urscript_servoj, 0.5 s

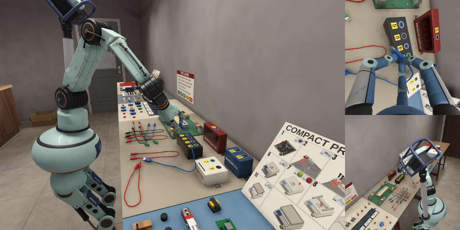R joints 43 26 103 57 46 -44, 483 -273 162, 52 24 -82, 70 -67 25, 8, tips 0 -22 146, 7 3 145, -6 3 145. Torso joints 287. Base. Camera 242 -1034 499, 25 91 -33, 96 -27 -1
servoj([0.7471, 0.4561, 1.8014, 0.9924, 0.7951, -0.7625])
rq_move(240)
set_thumb([0.000, -0.022, 0.146])
set_index([0.007, 0.003, 0.145])
set_middle([-0.006, 0.003, 0.145])
set_torso([0.287])
set_base([0.000, 0.000, 0.0000])

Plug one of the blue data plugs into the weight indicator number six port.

servoj([0.6635, 0.4078, 1.8633, 1.0594, 0.5930, -1.0815])
rq_move(255)
set_index([0.001, 0.002, 0.142])
set_middle([0.000, 0.001, 0.142])
